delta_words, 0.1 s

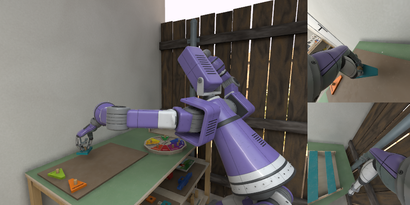R 350 33 1416, 0 100 0, -21 0 98, 96, tips 15 -12 123, 21 106 124, 4 106 125, -13 107 122. L -382 373 893, -1 100 -2, 92 2 39, 7, tips 15 -35 124, 24 -58 126, 6 -56 125, -10 -40 64. Base. Camera 469, 0 14 99, 100 2 0

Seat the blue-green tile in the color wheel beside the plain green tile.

R right 0t500500500i500500500m500500500r500500500 L right 43 up 3 away 28 cw 17 close 7t500496499i500502499m500502499r500500500 B500500500
